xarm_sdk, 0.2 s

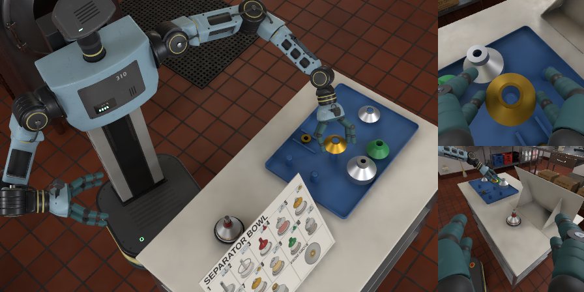R 411 -195 343, 33 87 -37, 94 -34 3, 112, tips 19 -66 131, 19 66 131, -19 66 131, -19 -66 131. L 532 542 105, 69 -23 -69, -32 -95 0, 86, tips 19 51 131, 19 -51 131, -19 -43 132, -19 43 132. Base. Camera 1246 -214 1627, -51 24 -83, 54 84 -9
right.set_servo_cartesian([411.5, -195.3, 343.0, 176.1, -68.1, 73.7])
right.set_gripper_position(850)
right.move_thumb(18.6, -65.8, 131.2)
right.move_index(18.6, 65.7, 131.2)
right.move_middle(-18.6, 65.7, 131.2)
right.move_ring(-18.6, -65.7, 131.2)
left.set_servo_cartesian([531.9, 541.7, 105.1, -179.8, -46.8, -19.0])
left.set_gripper_position(653)
left.move_thumb(18.6, 51.3, 131.1)
left.move_index(18.6, -50.7, 131.1)
left.move_middle(-18.6, -43.3, 131.8)
left.move_ring(-18.6, 43.3, 131.8)
base.move(0.0, 0.0, 0.0)

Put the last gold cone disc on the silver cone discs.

right.set_servo_cartesian([411.1, -195.4, 343.6, 176.0, -68.2, 73.8])
left.set_servo_cartesian([530.6, 532.0, 111.1, -179.8, -46.8, -19.1])
left.set_gripper_position(654)
left.move_thumb(18.6, 51.0, 130.3)
left.move_index(18.6, -51.0, 131.0)
left.move_middle(-18.6, -35.5, 131.8)
left.move_ring(-18.6, 35.4, 131.8)
base.move(0.0, -0.2, 0.0)
